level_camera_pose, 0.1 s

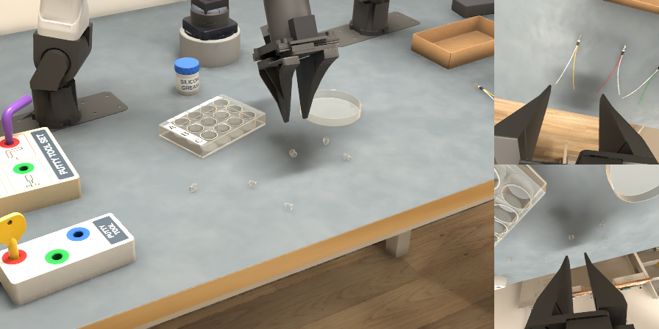R 72 526 958, 20 85 -48, 94 -3 35, 24. L 417 474 1100, -2 100 2, 84 1 54, 75. Camera 1386, 1 54 84, 100 -2 0
R518632490520585452594497535024 L604619525498600502584501554075

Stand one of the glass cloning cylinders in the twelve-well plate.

R518634489524579444593496535024
